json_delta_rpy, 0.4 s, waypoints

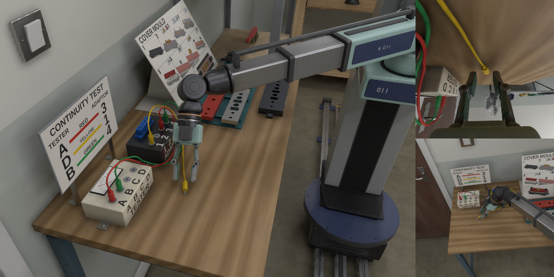R 662 -572 34, 62 11 -78, -17 98 0, 34. Base. Camera 1261 -314 661, -75 -24 -61, -30 95 -1

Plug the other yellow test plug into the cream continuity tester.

{"arm": {"position": {"x": 4.8, "y": 1.5, "z": -13.0}, "rotation": {"roll": -0.1, "pitch": 0.0, "yaw": 0.0}}}
